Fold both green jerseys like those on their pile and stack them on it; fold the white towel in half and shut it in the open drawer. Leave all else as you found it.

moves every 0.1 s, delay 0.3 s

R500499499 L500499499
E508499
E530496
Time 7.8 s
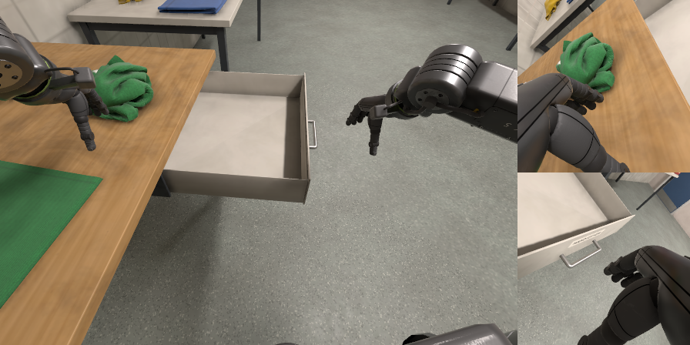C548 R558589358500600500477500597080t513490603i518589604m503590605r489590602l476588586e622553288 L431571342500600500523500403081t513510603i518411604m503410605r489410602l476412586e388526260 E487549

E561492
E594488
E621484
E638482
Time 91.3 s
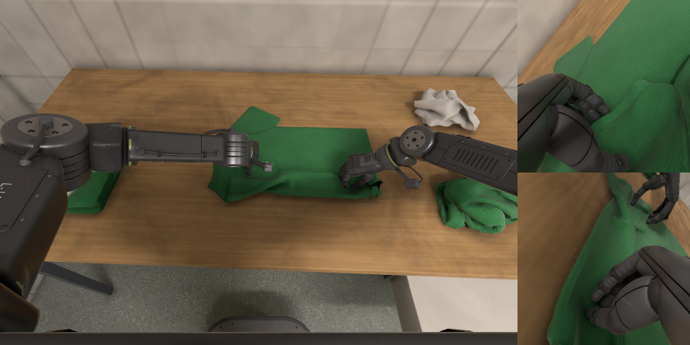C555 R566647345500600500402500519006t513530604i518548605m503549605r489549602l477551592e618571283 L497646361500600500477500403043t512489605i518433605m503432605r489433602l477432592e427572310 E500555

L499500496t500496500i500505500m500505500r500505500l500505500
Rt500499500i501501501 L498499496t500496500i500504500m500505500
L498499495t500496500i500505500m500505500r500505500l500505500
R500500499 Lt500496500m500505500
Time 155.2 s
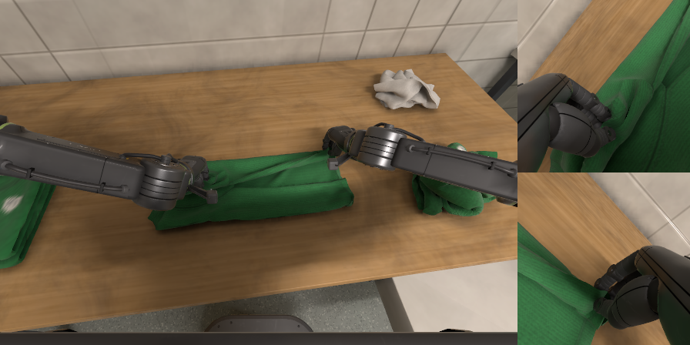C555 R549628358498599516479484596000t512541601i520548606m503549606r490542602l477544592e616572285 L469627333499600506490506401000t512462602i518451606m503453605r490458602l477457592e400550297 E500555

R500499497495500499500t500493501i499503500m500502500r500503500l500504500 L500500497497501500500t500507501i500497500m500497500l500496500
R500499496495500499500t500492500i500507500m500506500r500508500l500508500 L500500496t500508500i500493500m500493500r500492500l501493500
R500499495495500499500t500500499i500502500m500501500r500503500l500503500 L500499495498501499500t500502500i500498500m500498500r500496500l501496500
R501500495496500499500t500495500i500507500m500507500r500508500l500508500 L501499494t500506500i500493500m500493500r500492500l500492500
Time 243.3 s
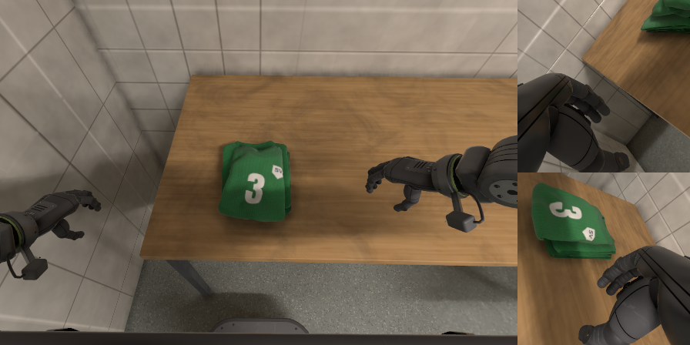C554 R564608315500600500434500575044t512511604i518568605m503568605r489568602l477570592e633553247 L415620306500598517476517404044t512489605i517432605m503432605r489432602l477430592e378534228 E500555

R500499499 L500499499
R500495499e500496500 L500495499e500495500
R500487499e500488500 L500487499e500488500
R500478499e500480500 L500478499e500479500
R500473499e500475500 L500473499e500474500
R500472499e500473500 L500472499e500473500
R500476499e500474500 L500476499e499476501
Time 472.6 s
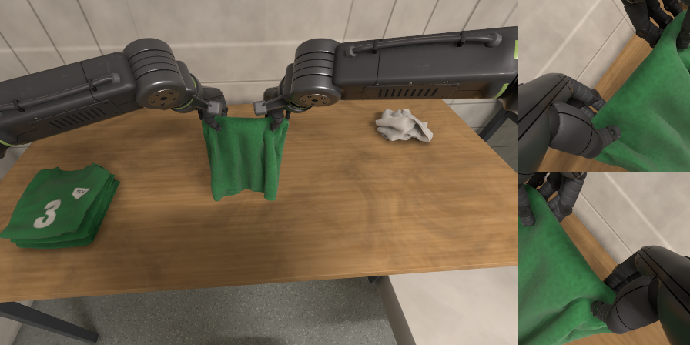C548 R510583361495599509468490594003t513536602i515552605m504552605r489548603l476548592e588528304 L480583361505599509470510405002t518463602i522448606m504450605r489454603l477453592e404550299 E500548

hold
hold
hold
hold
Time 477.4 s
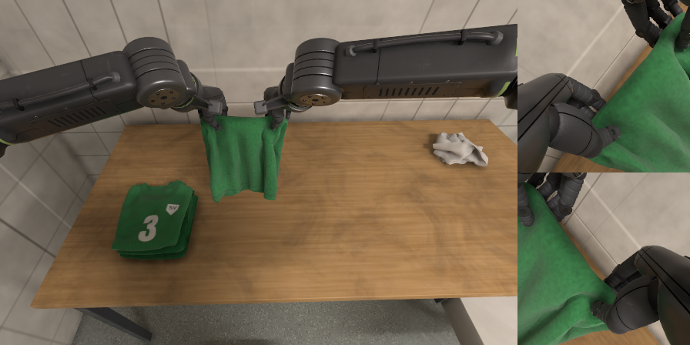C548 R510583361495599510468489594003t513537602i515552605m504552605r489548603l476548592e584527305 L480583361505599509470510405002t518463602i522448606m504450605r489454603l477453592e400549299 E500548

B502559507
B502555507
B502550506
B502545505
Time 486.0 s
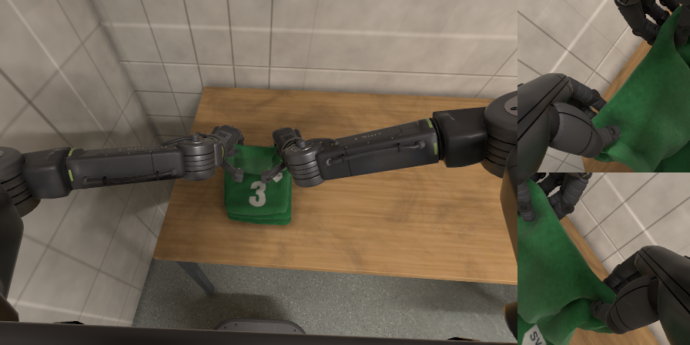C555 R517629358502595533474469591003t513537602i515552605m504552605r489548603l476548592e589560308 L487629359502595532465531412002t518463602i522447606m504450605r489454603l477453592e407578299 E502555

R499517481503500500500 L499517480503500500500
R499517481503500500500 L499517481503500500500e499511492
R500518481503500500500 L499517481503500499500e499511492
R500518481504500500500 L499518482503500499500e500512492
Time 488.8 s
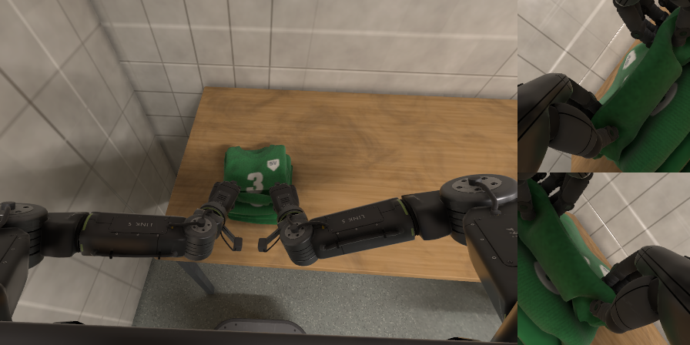C555 R515651336503589545473457586003t514537602i518553605m503552605r489548603l476548592e590590297 L486651338502589545465543417003t515463603i517447606m503450605r489454602l477452592e406595287 E502555

R500500500500500500500i500501500m500502500r500506500l500506500 L501500499499500500500i500499499m500498500r500497500l501497500
Rt498485501i500506500m500506500r500507500l500508500 L501500499t499507500i500495500m500495500r500494500l501494500
R500500499499500500500t499494500i500502500m500502500r500502500l500503500 Lt500501500i500497500m500498500r500497500l500497500
R500500499t500493500i500507500m500506500r500506500l500507500 Lt500504500i500493501m500494500r500493500l500493500
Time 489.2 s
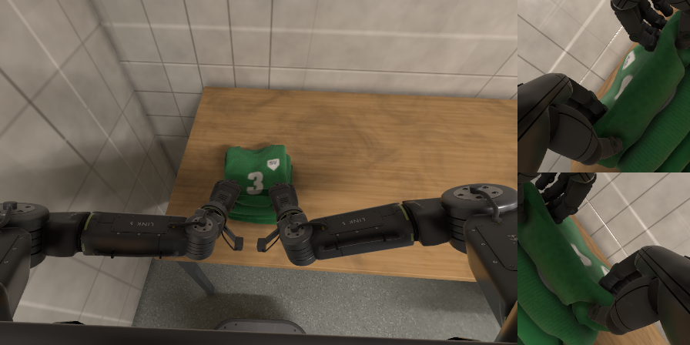C555 R515652336503589545473457586013t513528604i518553605m503554605r489553603l476554592e591593295 L486652338502589545465543417018t512477605i518446605m504446605r489446602l477445592e407595287 E502555

R500499498499499501500t501499500i500502500m500502500r500502500l501502500 L500499498499500500500t500501500i500497500m500497500r500497500l500497500
R500498494498499501500t501496500i500505500m500505500r500505500l501505500 L500499493498501501500t500504500i500496500m500495500r500496500l500495500
R501498487497499500500e505503494 L499498487497501501500
R502497477495499500500l500503500e509509486 L496497478495501501500i500498500
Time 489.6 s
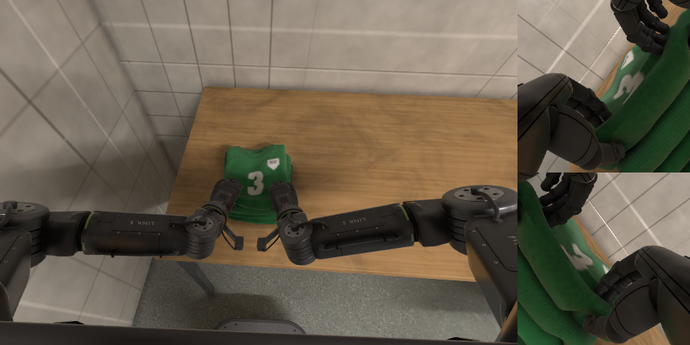C555 R515652336502590544473458587027t512519605i518559605m503559605r489559603l477561592e591593295 L487652338502590544465542416027t512481605i518441605m503441605r489440602l477439592e407595287 E502555

R503496472494499500500t500498500i500502500r500502500l500502500e513512481 L494495473493501501500i500498500r500498500
R505493477493499500500i500501500m500501500e513506485 L492493478493501501500m500499500l500499500
R507491486493499500500t500498500i500502500m500502500r500502500l500502500 L492491487493502501500t501502500i500498500m500498500r500498500l500498500
R510487496493498499500 L490487496493502501500
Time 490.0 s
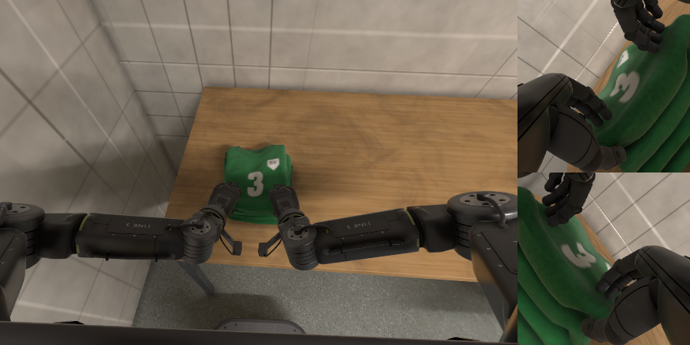C555 R516651330502592539472463588032t513517604i518562605m503562605r489562603l477564592e594595291 L485651332502592539464537415032t512483605i518439605m503438605r489438602l477436592e405594286 E502555

R512484501493497499500t500498500i500502500m500502500r500502500l500502500 L488484502492503501500t500503500i500498500m500498500r500498500l500498500
R514479503492497500500l500502500 L485479505492503501500t500502500
R516476503492497500500t500498500i500502500m500502500r500503500l500503500 L484476506493503501500t500503500i500497500m500498500r500497500l500498500
R518474504493497500500t500498500l500502500 L482473506493503501500t500502500i500498500
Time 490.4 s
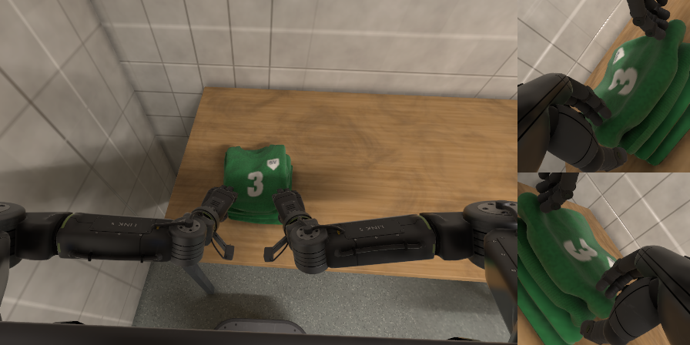C555 R519647327502595531470471591036t513515604i518564605m503564605r489564603l477566592e599593289 L482647329502595531461529413036t513485605i518437605m503436605r489436602l477434592e400589286 E502555

R519473505493497499500t500497500i500503500m500503500r500503500l500502500 L481473506493503502500t500502500i500497500m500497500r500497500l500497500
R519473506493497499500i500502500m500502500e520469499 L482472507493503501500m500498500
R519473506493497500500t500497500i500502500m500502500r500502500l500502500 L482474508493502501500t500502500i500498500m500498500r500498500l500498500
R519475506494498500500 L483476508494502501500
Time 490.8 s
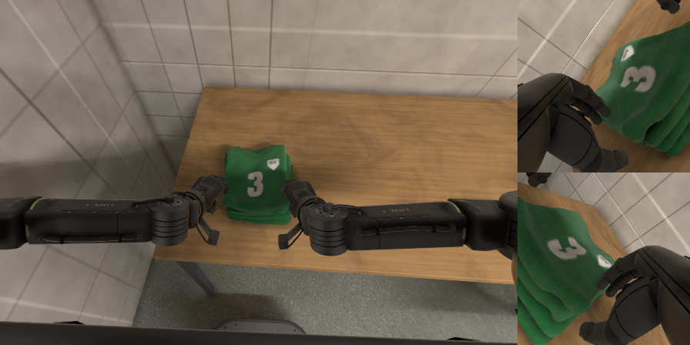C555 R525639328501597523466479592040t513513604i518566605m503566605r489566603l477568592e606584289 L476639331501597522458521412041t513487605i518434605m503434605r489433602l477432592e394580285 E502555

R519478505495499500500i500502500m500501500l500502500 L485478508495502501500t500502500i500499500m500499500l500499500
R520481506495499500500m500501500r500501500 L486480508495501501500i500499500m500499500
R520483507495499500500t500499500m500501500 L487483509495501500500i500499500m500499500r501499500l500499500
R521484508495499500500 L488484510495500500500t500501500m500499500e495481500
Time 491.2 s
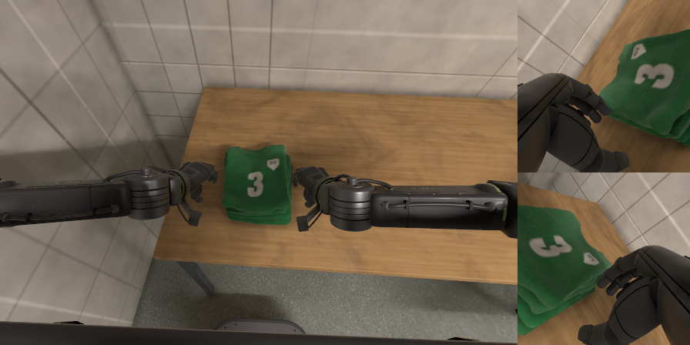C555 R531630330501599515464486592044t512510604i518568605m503568605r489568603l477570592e612574287 L470631333501599515455514412044t512489605i518432605m503432605r489432602l477430592e389571283 E502555

R521485508496499500500m500501500r500501500 L488485511496500500500t500501500i500499500m500499500l500499500e496483500
R522486509496500500500 L489485511496500501500r500499500
R522486510496500500500t500499500i500501500m500501500r500501500l500501500 L489486512496501501500t500501500i500499500m500499500
R522487511496500500500 L489487513496501501500
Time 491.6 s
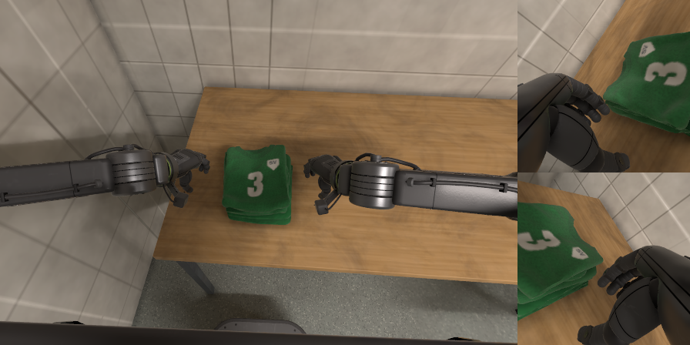C555 R537625333501600510463491592046t512510604i518569605m503569605r489569603l477571592e616569284 L466626336501600510454509411046t512490605i518431605m503431605r490431602l477429592e387566282 E502555

R523487511496500500500m500501500r500501500 L490488513497501500500t500501500i500499500m500499500r500499500l500499500
R523488512497500500500e508485491 L490488514497500500500
R524489512497500500500t500499500i500501500m500501500l500501500 L491489514497500500500t500501500i500499500m500499500
R523491512 L492491513
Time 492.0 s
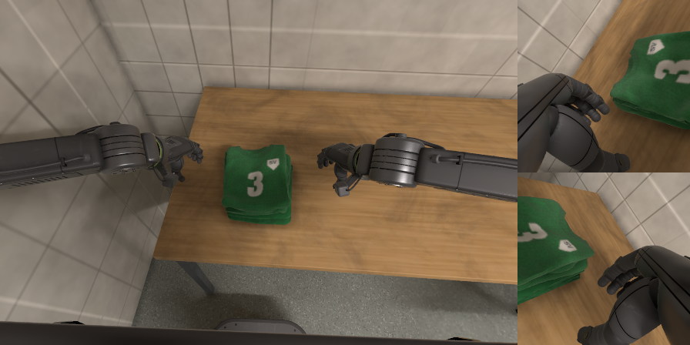C555 R546620337501600504462496593048t512509604i518570605m503569605r489570603l477572592e621563280 L461620341500600504453504412048t512491605i518431605m503430605r490430602l477428592e386561282 E502555

R521493511498499500500 L493492512498500500500
R517494509 L494494510
R513495506499500500500 L496495507499500500500
R507497503
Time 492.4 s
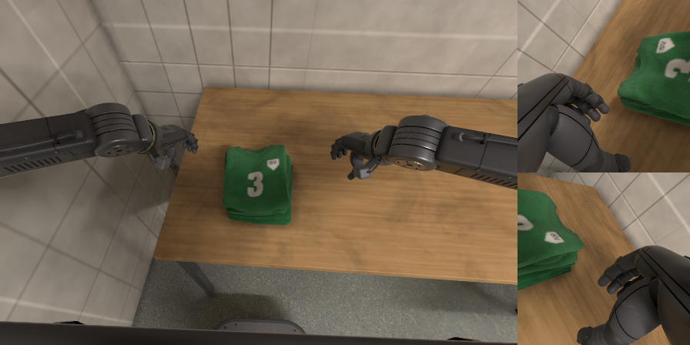C555 R554617342500600501462499592049t512508604i518570605m503570605r489570603l477573592e623559277 L458618346500600501453501412049t512491605i518430605m503430605r490430602l477427592e386559282 E502555

L499498501
hold
hold
hold
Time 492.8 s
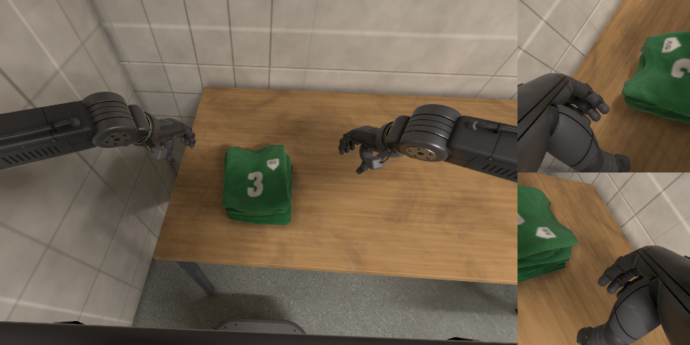C555 R557616343500600500462500592049t512508604i518570605m503570605r489570603l477573592e624558275 L457616348500600500453500412049t512492605i518430605m503430605r490430602l477427592e387558283 E502555

B500498500
B500493501
B501487501
B501480502
R503500499500500501500 B502473503
B502467503
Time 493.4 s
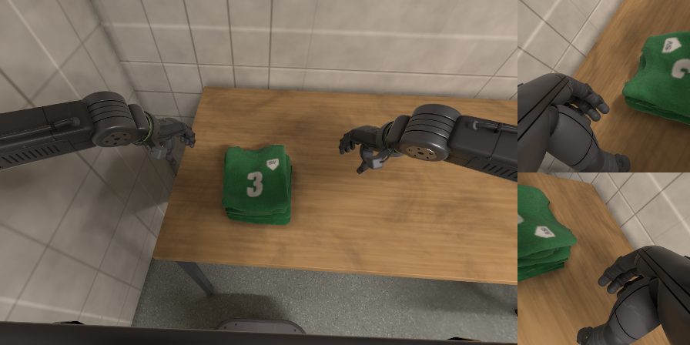C555 R557616343501600500462500592049t512508604i518570605m503570605r489570603l477573592e625558275 L458616348500600500453500412049t512492605i518430605m503430605r490430602l477427592e388558283 E502555

B502462503
B502456504
B503451505
B504447505
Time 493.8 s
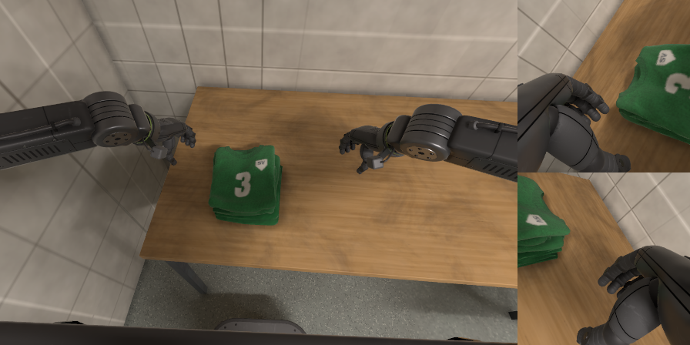C555 R557616343500600500462500592049t512508604i518570605m503570605r489570603l477573592e627558275 L458616348500600500453500412049t512492605i518430605m503430605r490430602l477427592e390558283 E502555

B504443505
B503439506
B504436506
B504434506
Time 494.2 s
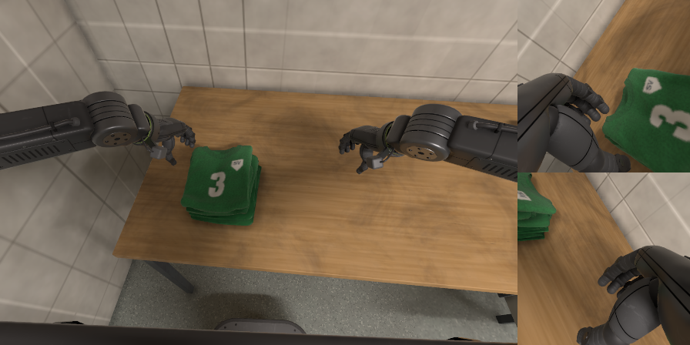C555 R557616344500600500462500592049t512508604i518570605m503570605r489570603l477573592e628558276 L457616348500600500453500412049t512492605i518430605m503430605r490430602l477427592e391558283 E502555

B504433507
B504433507
B504433506
B504433506
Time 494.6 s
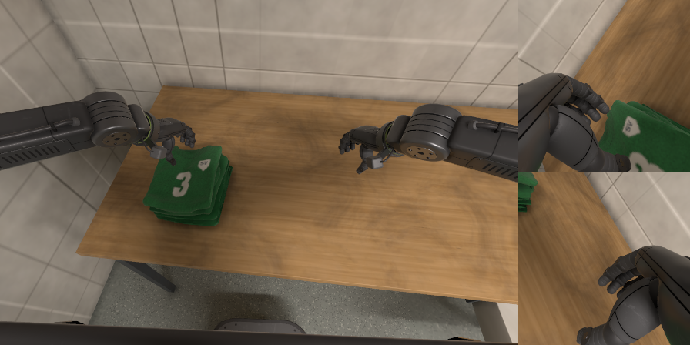C555 R557616343500600500462500592049t512508604i518570605m503570605r489570603l477573592e624558275 L457616348500600500453500412049t512492605i518430605m503430605r490430602l477427592e387558283 E502555

B504434506
B504436506
B504438506
B504441506
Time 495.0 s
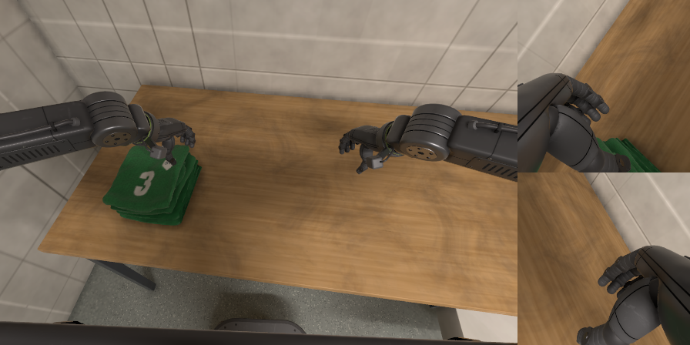C555 R557616343500600500462500592049t512508604i518570605m503570605r489570603l477573592e628558276 L457616348500600500453500412049t512492605i518430605m503430605r490430602l477427592e390558283 E502555

B503445505
B503450505
B503455505
B502460504
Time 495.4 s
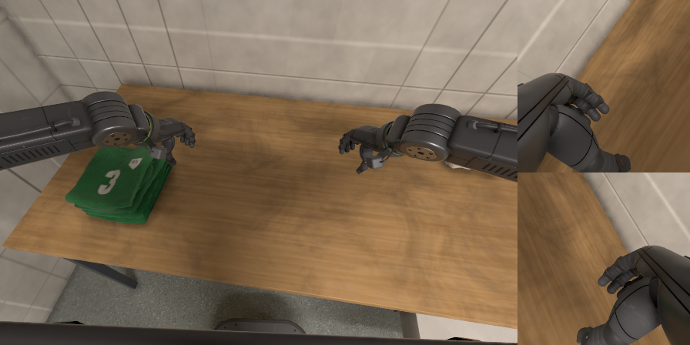C555 R557616343500600500462500592049t512508604i518570605m503570605r489570603l477573592e626558276 L457616348500600500453500412049t512492605i518430605m503430605r490430602l477427592e389558283 E502555

B502466503
B502472502
B501478502
B501484502
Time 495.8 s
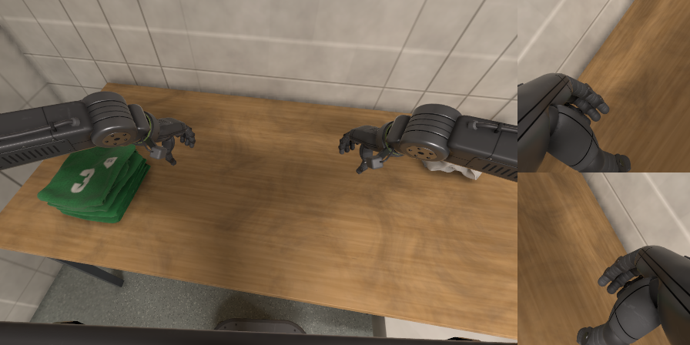C555 R557616343500600500462500592049t512508604i518570605m503570605r489570603l477573592e625558275 L457616348500600500453500412049t512492605i518430605m503430605r490430602l477427592e388558283 E502555

B501491501
hold
hold
hold
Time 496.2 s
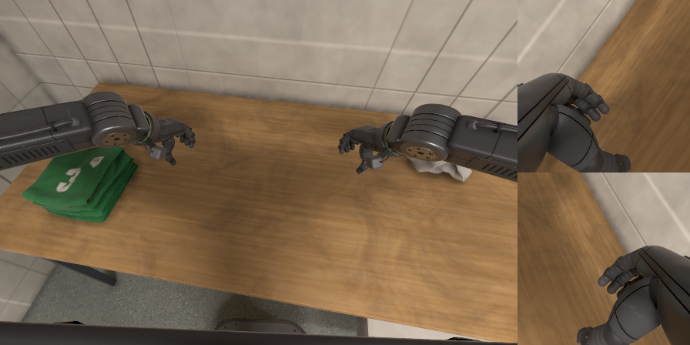C555 R556616343500600500462500592049t512508604i518570605m503570605r489570603l477573592e623558275 L457616348500600500453500412049t512492605i518430605m503430605r490430602l477427592e386558283 E502555

hold
hold
E499500
E485494
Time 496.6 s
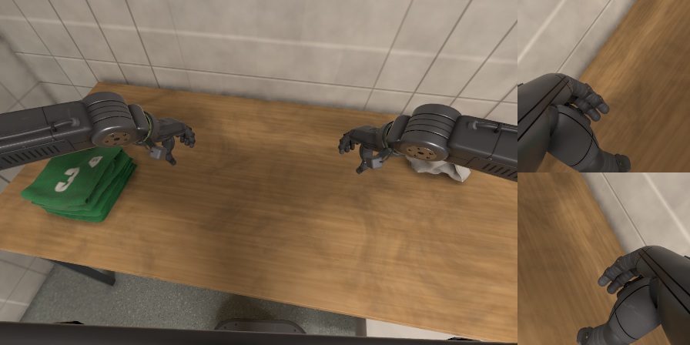C555 R557616343500600500462500592049t512508604i518570605m503570605r489570603l477573592e625558275 L457616348500600500453500412049t512492605i518430605m503430605r490430602l477427592e387558283 E502555

E458483
E426470
E403460
E398459
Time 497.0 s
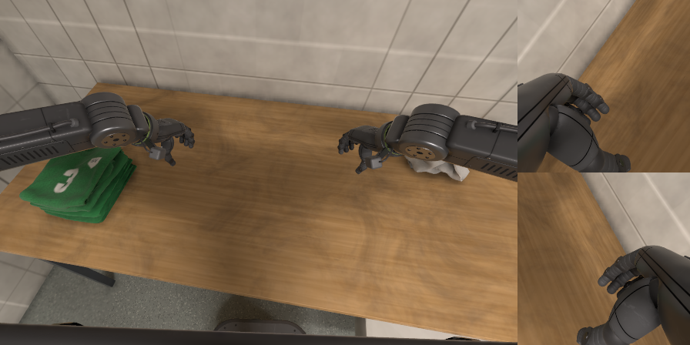C554 R553617345500600500459500591049t512508604i518570605m503570605r489570603l477573592e623558279 L453617347500600500456500410049t512492605i518430605m503430605r490430602l477427592e385558279 E500554

E415465
E447479
hold
hold
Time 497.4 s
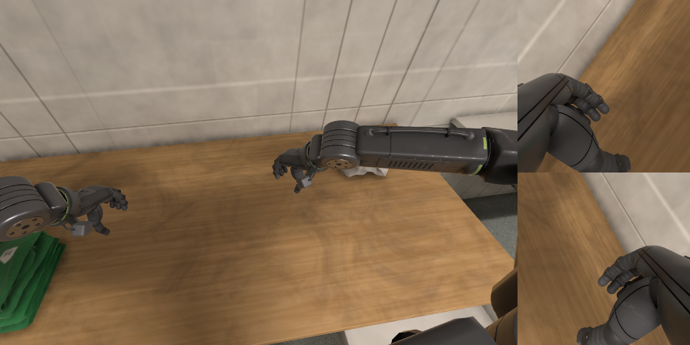C545 R507619354500600500427500568049t512508604i518570605m503570605r489570603l477573592e597561320 L415619317500600500494500400049t512492605i518430605m503430605r490430602l477427592e378561228 E478545

hold
hold
hold
hold
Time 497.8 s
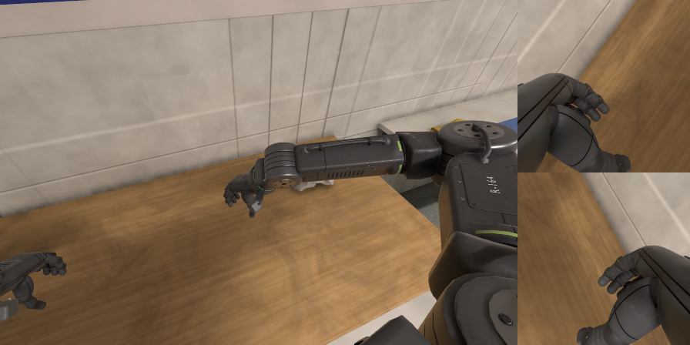C542 R491620353500600500418500558049t512508604i518570605m503570605r489570603l477573592e585562331 L405620304500600500508500400049t512492605i518430605m503430605r490430602l477427592e380561211 E470542

R505499504500502500500r500501500
R510499510500505500500t500499500i500501500m500501500
R517500518501509501500
R522501524501512501500m500502500r500502500l500501500
R527501530501514501500t500499500i500501500m500501500
R530502533501516501500t500498500i500501500m500501500l500501500
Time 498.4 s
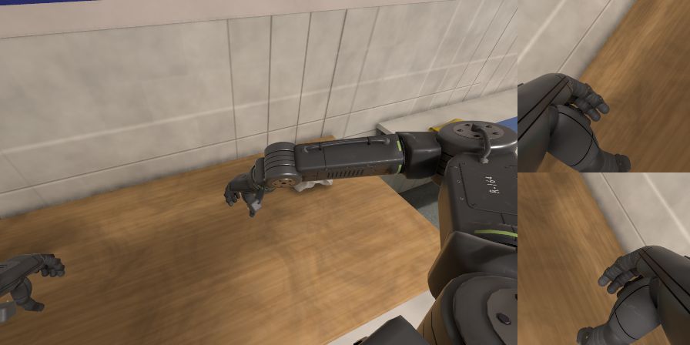C542 R493620354500600500420500560049t512508604i518570605m503570605r489571603l477573592e586561331 L405620303500600500508500400049t512492605i518430605m503430605r490430602l477427592e380561211 E470542

R531503535501517501500
R532504536502517500500i500501500m500501500r500501500l500501500
R532504536502516500500
R532504535501516500500t500499500i500502500m500501500l500501500
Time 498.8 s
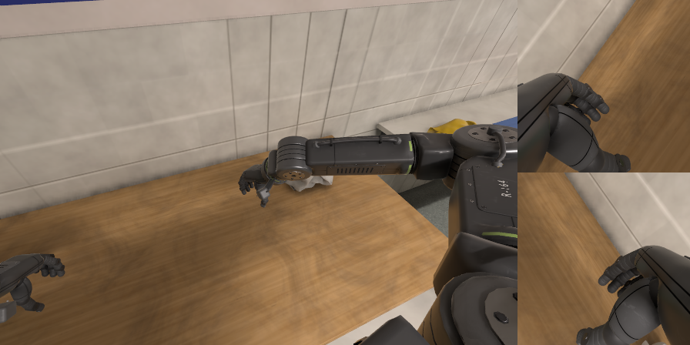C542 R501620364498600501430498572052t512507604i518572605m503572605r489573603l477574592e590562328 L404620303500600500508500400049t512492605i518430605m503430605r490430602l477427592e380561211 E470542

R532504535501516500500
R532505535501516500500t500499500m500501500r500501500e500499500
R532506535501516501500e499499501
R532507534501516500500t500499500i500501500m500502500r500502500l500501500e497501502
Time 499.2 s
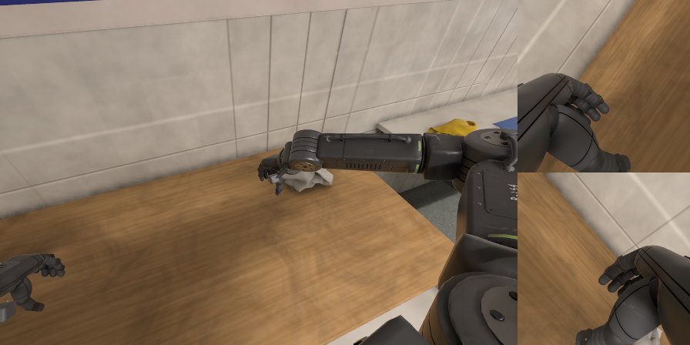C542 R513622379498600502448497585054t512506604i518573605m503573605r489573603l477575592e593562326 L404620303500600500508500400049t512492605i518430605m503430605r490430602l477427592e380561211 E470542

R532508534502516500500e496502503
R532510534502516500500t500498500
R532511534502516500500
R531512533501515500500i500501500l500502499
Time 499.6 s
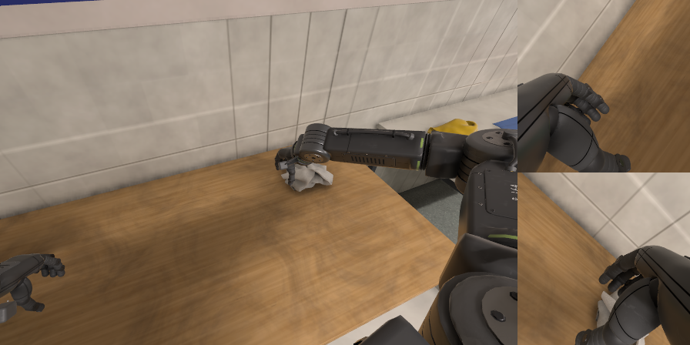C542 R524625392498600503465497594056t512505604i518574605m503574605r489575603l477576592e593562326 L404620303500600500508500400049t512492605i518430605m503430605r490430602l477427592e380561210 E470542

R529512531501514500500
R526511528501513499500m500501500r500501500
R521509522501511499500
R516507517501508499500
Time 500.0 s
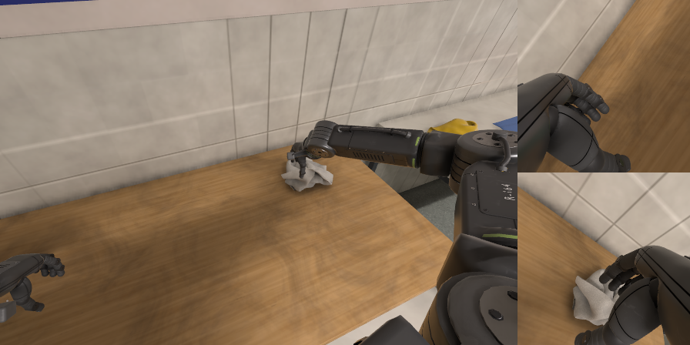C542 R535629404498600504483496598058t512504605i518575605m503575605r489575603l477575592e590563327 L404620303500600500508500400049t512492605i518430605m503430605r490430602l477427592e380561210 E470542

R509504509501505500500
hold
R501499500
hold
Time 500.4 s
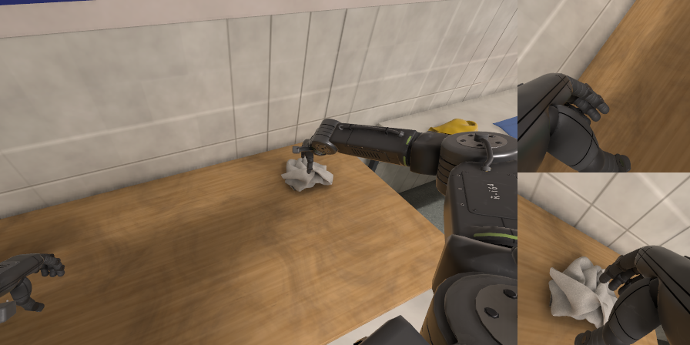C542 R542632412500600505495495600059t512503605i518575605m503576605r489576603l477575592e587565329 L404620303500600500508500400049t512492605i518430605m503430605r490430602l477427592e380561210 E470542

hold
hold
hold
R499499498
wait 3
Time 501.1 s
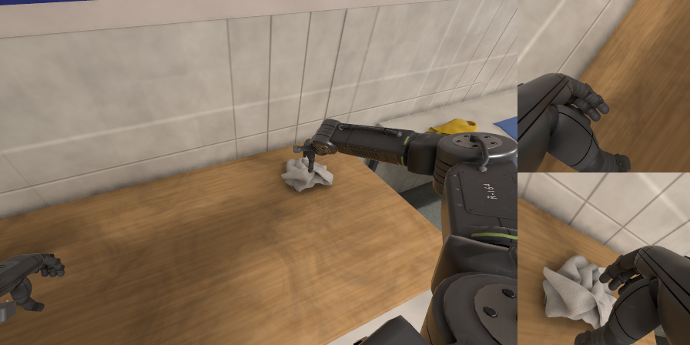C542 R543632413499600505497495600059t512503605i518575605m503576605r489576603l477575592e587565329 L404620303500600500508500400049t512492605i518430605m503430605r490430602l477427592e380561210 E470542

L500500499
R500503499e497503502 L500504499e500504501
R500511499e497510502 L500511499e500512501
R500520499e497519502 L500520499e500519502
R500528499e497526502 L500528499e500526502
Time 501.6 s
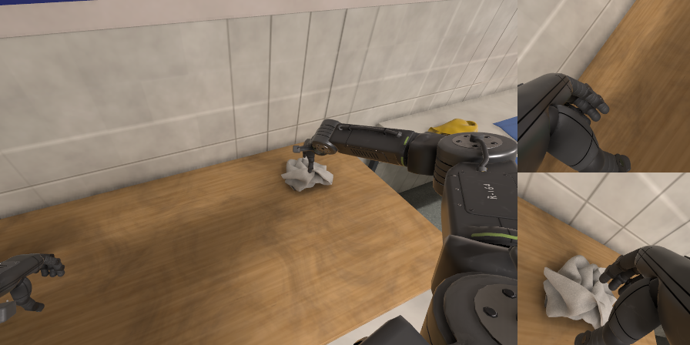C542 R542633413499600505497495600059t512503605i518575605m503576605r489576603l477575592e587565329 L404620303500600500508500400049t512492605i518430605m503430605r490430602l477427592e380562210 E470542

R500530499e497529501 L500531499e500528502
R500526498e498526501 L500527499e500526501
R500522498e498524501 L500523498e500524501
R500520498e498522501 L500520498e500522501
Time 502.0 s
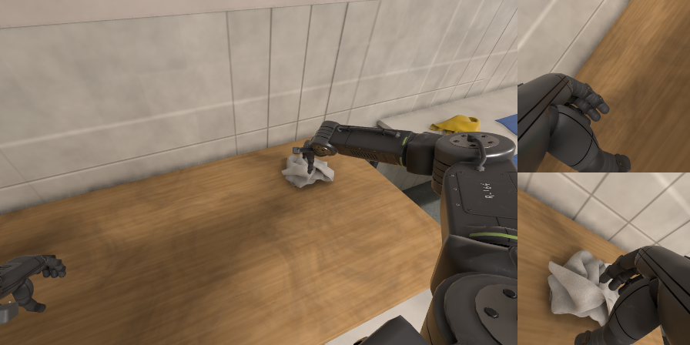C542 R542634413499600505497495600059t512503605i518575605m503576605r489576603l477575592e586566329 L404621303500600500508500400049t512492605i518430605m503430605r490430602l477427592e380562211 E470542

R500519499e498521501 L500519498e500521501
R500520499e498521501 L500520499e500521502
R500519499e499521501 L500519499e500521501
R500513499e500519500 L501514499e499519501
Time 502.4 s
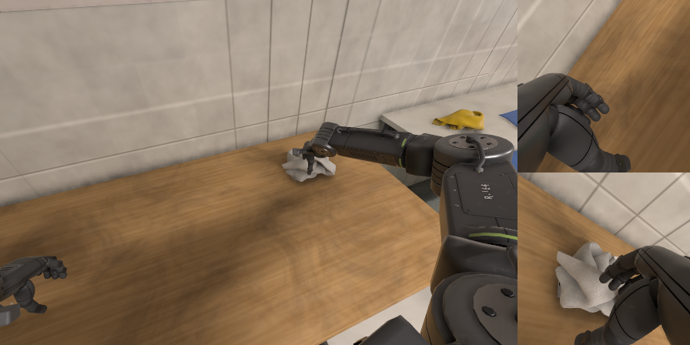C542 R542635413499600505497495600059t512503605i518575605m503576605r489576603l477575592e586566329 L404622303500600500508500400049t512492605i518430605m503430605r490430602l477427592e380563211 E470542

hold
hold
hold
L500500499
